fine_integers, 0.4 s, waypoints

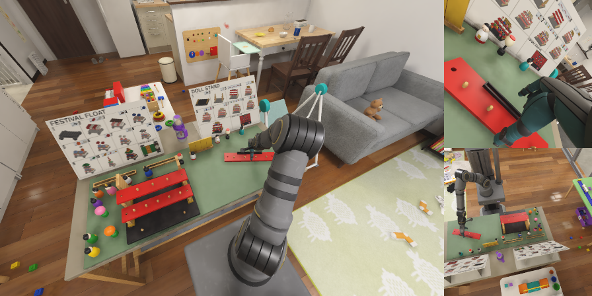R 469 -256 57, 0 0 -100, 91 -41 0, 53, tips 13 -5 104, 13 84 106, 5 37 63. Base. Camera 11 124 729, 60 -28 -74, -42 -91 0
46890,-25621,5653,-26321,-17126,-20,5287,1283,-521,10440,1267,8364,10556,521,3689,6250,0,0,0

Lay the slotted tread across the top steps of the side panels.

46809,-25671,2230,-26273,-17221,-9,5275,1289,-519,10442,1272,8360,10566,522,3690,6262,-3,13,0
